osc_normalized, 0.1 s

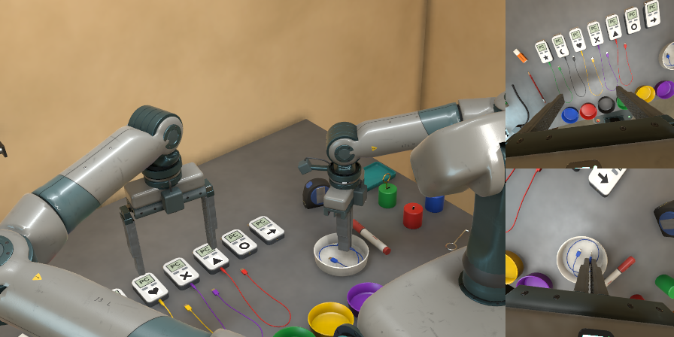R 648 -183 35, -1 0 -100, 62 -78 0, 5. L 589 213 224, 0 0 -100, 0 -100 0, 128. Camera -369 465 1043, 76 -33 -55, -44 -90 -7

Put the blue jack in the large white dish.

[0.000, 0.001, -0.008, 0.000, 0.000, 0.000, 1.00, 0.000, 0.000, 0.000, 0.000, 0.000, 0.000, -1.00]
